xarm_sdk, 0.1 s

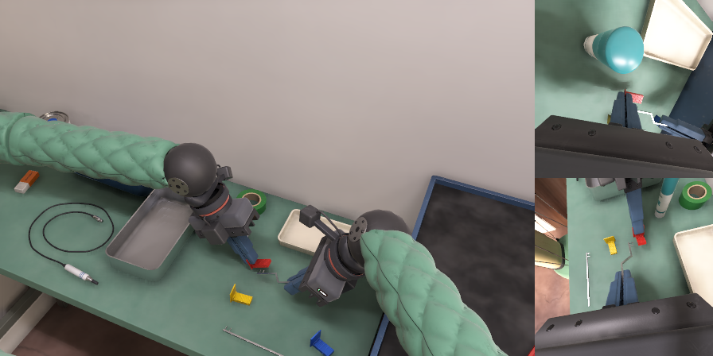R 550 -451 865, 3 59 -81, 100 -4 1, 2. L 600 -349 840, 4 -47 -88, -3 -88 47, 1. Camera 10 -606 1619, 69 26 -68, 36 -93 1
right.set_servo_cartesian([549.6, -451.1, 864.7, 179.6, -36.1, 88.2])
right.set_gripper_position(18)
left.set_servo_cartesian([599.8, -348.5, 839.7, 152.0, -2.6, -0.4])
left.set_gripper_position(7)

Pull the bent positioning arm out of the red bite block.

right.set_servo_cartesian([549.1, -455.8, 867.8, 179.6, -36.1, 88.1])
right.set_gripper_position(0)
left.set_servo_cartesian([600.7, -350.0, 838.2, 153.8, -3.0, -0.5])
left.set_gripper_position(3)
